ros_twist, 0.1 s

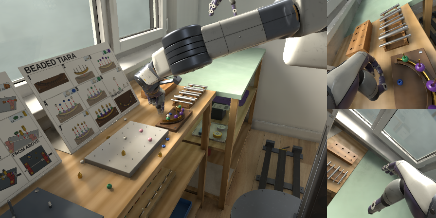R 431 -281 356, 0 0 -100, 100 0 0, 96, tips 15 -12 123, 21 106 124, 4 106 125, -13 107 122, -28 104 102. L 544 139 2, -10 -4 -99, -35 94 0, 0, tips 18 -35 106, 19 -56 108, 6 -45 63, -10 -43 56, -22 -41 51. Base. Camera 113 969 475, 41 -80 -44, -89 -45 -1

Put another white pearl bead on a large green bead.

right_twist: {linear: {x: 0.000, y: 0.000, z: 0.000}, angular: {x: 0.00, y: 0.00, z: 0.00}}
right_gripper: {position: 0.096}
right_thumb: {thumb_x: 0.000, thumb_y: 0.000, thumb_z: 0.000}
right_index: {index_x: 0.000, index_y: 0.000, index_z: 0.000}
right_middle: {middle_x: 0.000, middle_y: 0.000, middle_z: 0.000}
right_ring: {ring_x: 0.000, ring_y: 0.000, ring_z: 0.000}
right_little: {little_x: 0.000, little_y: 0.000, little_z: 0.000}
left_twist: {linear: {x: 0.001, y: 0.002, z: 0.061}, angular: {x: 0.00, y: 0.00, z: 0.00}}
left_gripper: {position: 0.000}
left_thumb: {thumb_x: 0.000, thumb_y: 0.000, thumb_z: 0.000}
left_index: {index_x: 0.000, index_y: 0.000, index_z: 0.000}
left_middle: {middle_x: 0.000, middle_y: 0.000, middle_z: 0.000}
left_ring: {ring_x: 0.000, ring_y: 0.000, ring_z: 0.000}
left_little: {little_x: 0.000, little_y: 0.000, little_z: 0.000}
cmd_vel: {linear: {x: 0.000, y: 0.000}, angular: {z: 0.00}}
